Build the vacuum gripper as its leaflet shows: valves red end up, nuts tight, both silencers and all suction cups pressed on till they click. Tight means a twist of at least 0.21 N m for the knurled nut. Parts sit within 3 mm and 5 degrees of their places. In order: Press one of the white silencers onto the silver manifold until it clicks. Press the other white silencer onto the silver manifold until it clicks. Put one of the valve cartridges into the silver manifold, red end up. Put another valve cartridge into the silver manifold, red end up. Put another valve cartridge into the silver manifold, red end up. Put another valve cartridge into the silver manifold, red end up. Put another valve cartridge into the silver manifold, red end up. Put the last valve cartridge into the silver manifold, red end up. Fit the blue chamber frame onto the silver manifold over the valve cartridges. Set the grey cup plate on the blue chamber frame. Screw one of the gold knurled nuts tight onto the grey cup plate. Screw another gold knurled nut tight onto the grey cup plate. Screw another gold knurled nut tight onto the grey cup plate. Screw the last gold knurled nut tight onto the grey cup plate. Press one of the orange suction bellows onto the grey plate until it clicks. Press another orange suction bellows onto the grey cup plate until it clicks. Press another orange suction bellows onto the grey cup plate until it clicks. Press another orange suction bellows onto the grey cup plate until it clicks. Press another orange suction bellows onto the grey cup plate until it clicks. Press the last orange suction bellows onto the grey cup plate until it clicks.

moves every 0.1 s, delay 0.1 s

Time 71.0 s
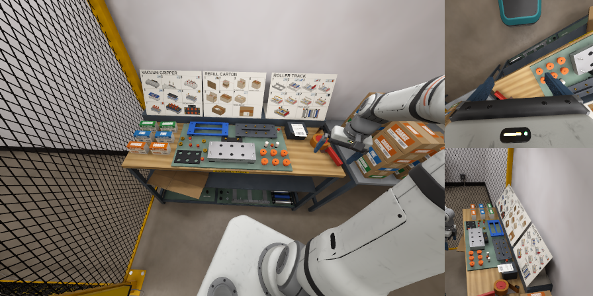C552 R610622337500600499411501545110e566517272

hold
B503500502
B509500509
B518500519
B527501531
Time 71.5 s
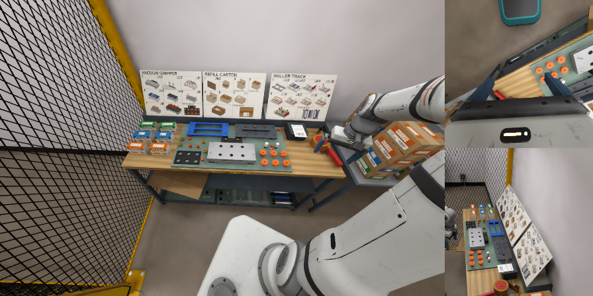C552 R610622338501600500411501545110e566517271

R500501502 B535501543
B542502552
R499500501 B547503559
B549504562
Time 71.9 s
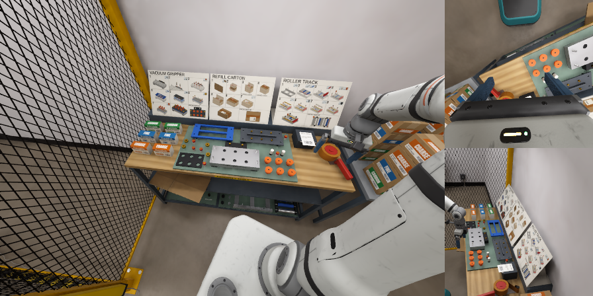C552 R610622338500600500411501545110e565517269

B549504563
B548506561
B544507555
B537507547
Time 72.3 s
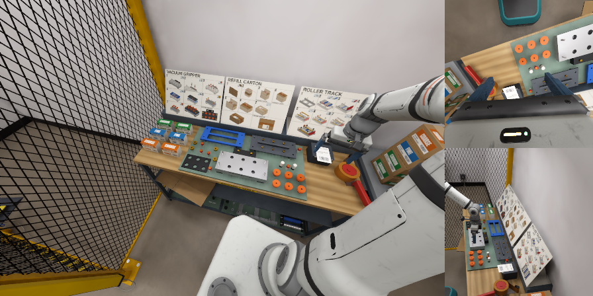C552 R610622338500600499411501545110e565517269

B528508532
B518511511
R501500499 B508512497
R501499497
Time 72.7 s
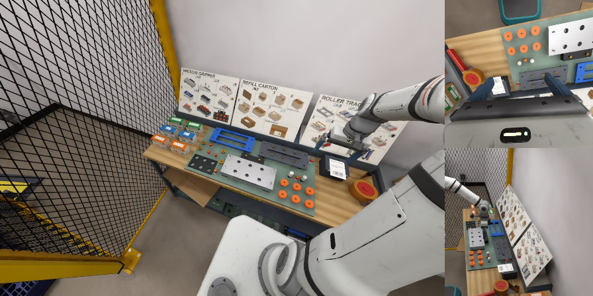C552 R610622337500600499411501545110e566517270

hold
hold
hold
hold
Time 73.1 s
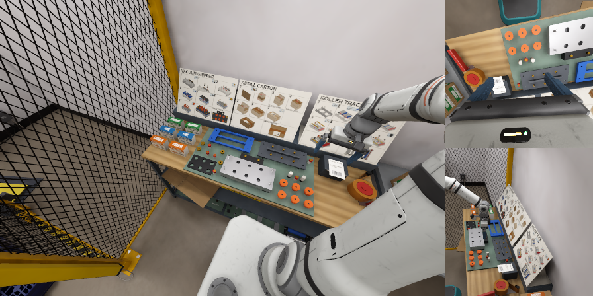C552 R610622337500600499411501545110e566517271

hold
hold
hold
R501508502500502500460 B500500500
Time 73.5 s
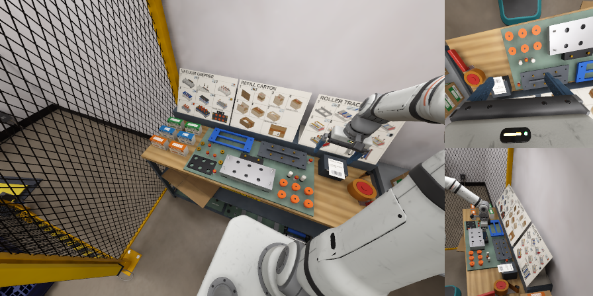C552 R610622337500600499411501545110e566517271

R502518505501505501460
R503533509501509501460
R504544510500512500460
R504551510500513500460
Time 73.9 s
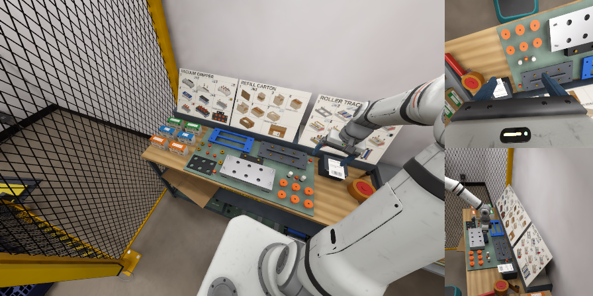C552 R611631340500600500415499553093e569519276

R504553510500514500460
R504553508500514500460
R502553507500514499464
R502553506500515499500
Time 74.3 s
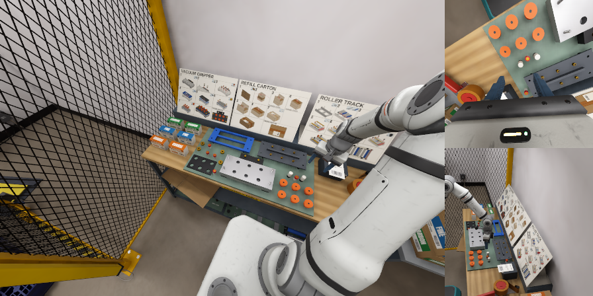C552 R613653344499600500427500569057e577526289

R502553505500515500500
R501549503501513500500
R500543502501511500500
R500530501500508500500
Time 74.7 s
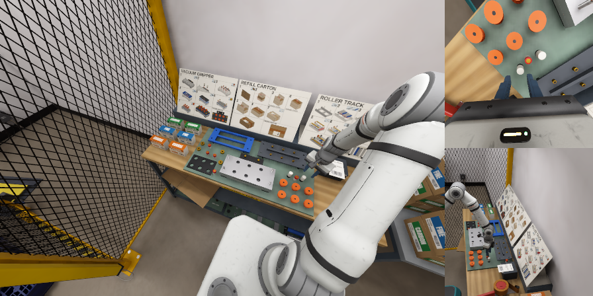C552 R613674346500600500442500581035e585537302

R500518500500506500500
R500508499
hold
R500500500
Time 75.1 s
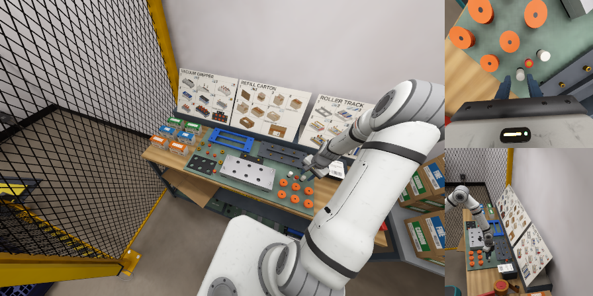C552 R613681346500600500448500585035e589543307

hold
R500501500
R500509501
R500517502
R500520503500500499500
R499516502
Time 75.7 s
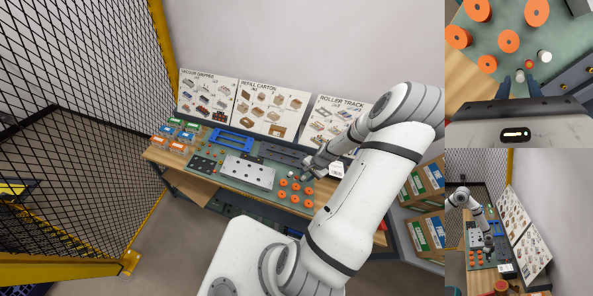C552 R613685346500600500448500585035e590545309

R499509501
hold
hold
hold
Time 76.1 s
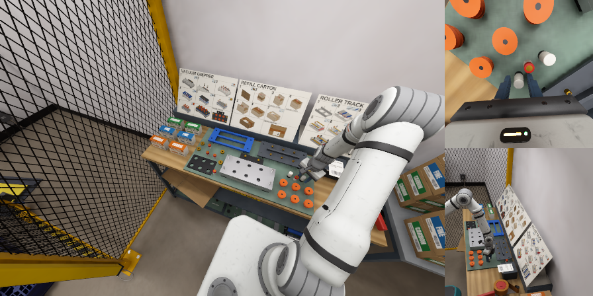C552 R613689347500600500448500585035e591548312

R500500500500500500466
hold
hold
hold
hold
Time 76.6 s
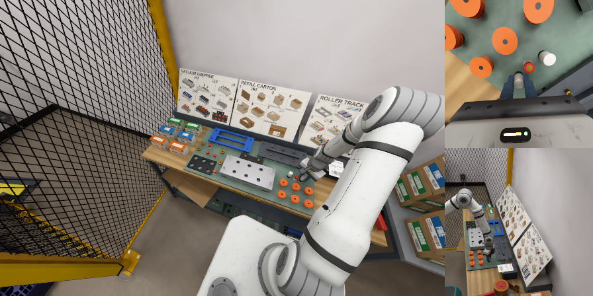C552 R613689347500600500448500585020e591548312

hold
R500494500
R500485500500499500500
R496475501500495500500
R489468504500490500500
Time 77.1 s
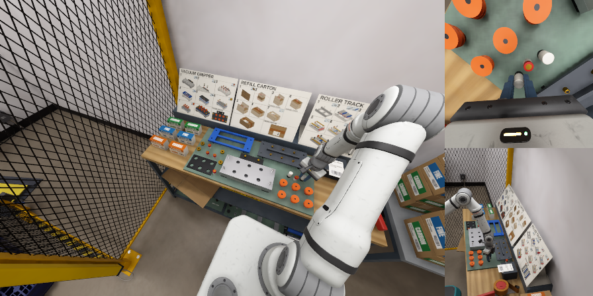C552 R613687347500600500447500585019e590547310

R476470510500487500500
R461478516500487501500
R450487520500488501500
R447492522500490500500
